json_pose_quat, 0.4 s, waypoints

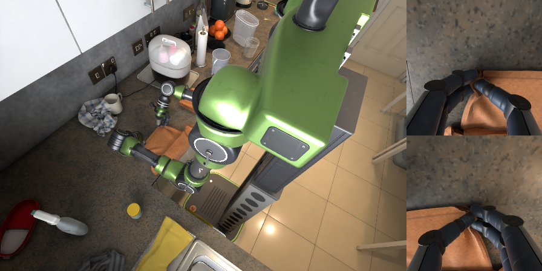R 500 -21 927, 0 1 -100, 3 -100 -1, 0, tips 0 -7 145, 12 3 146, -12 2 147. L 485 195 927, 0 0 -100, 3 -100 0, 0, tips 0 7 144, 12 -4 146, -12 -3 146. Base. Camera 3 482 1903, 23 -49 -84, -84 -54 9
{"right": {"position": [0.500, -0.021, 0.927], "rotation": [0.003, -1.000, -0.016, -0.001], "gripper": 0.000, "thumb": [0.000, -0.007, 0.145], "index": [0.012, 0.003, 0.146], "middle": [-0.012, 0.002, 0.147]}, "left": {"position": [0.485, 0.195, 0.927], "rotation": [0.001, 1.000, 0.016, -0.001], "gripper": 0.000, "thumb": [0.000, 0.007, 0.144], "index": [0.012, -0.004, 0.146], "middle": [-0.012, -0.003, 0.146]}, "base": [0.000, 0.000, 0.000]}

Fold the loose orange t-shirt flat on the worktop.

{"right": {"position": [0.510, -0.023, 0.933], "rotation": [-0.003, -1.000, -0.004, -0.001], "thumb": [0.000, 0.021, 0.127], "index": [0.012, -0.018, 0.134], "middle": [-0.012, -0.022, 0.133]}, "left": {"position": [0.498, 0.194, 0.934], "rotation": [-0.001, 1.000, 0.019, 0.000], "thumb": [0.000, -0.020, 0.128], "index": [0.012, 0.017, 0.134], "middle": [-0.012, 0.020, 0.133]}}
